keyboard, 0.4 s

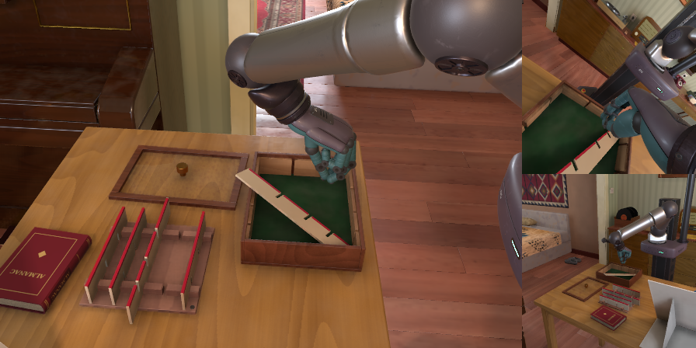R 118 488 676, 6 100 0, 100 -6 -7, 0, tips 15 42 124, 23 52 126, 6 52 125, -10 41 60, -22 40 54. Camera 589, 1 59 81, 100 -1 0

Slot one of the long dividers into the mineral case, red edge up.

> a11 f1 w4 i1 q16 j15 z20 thumb 0 -14 1 index 0 14 0 middle 0 11 1 ring 0 -1 5 little -1 0 2
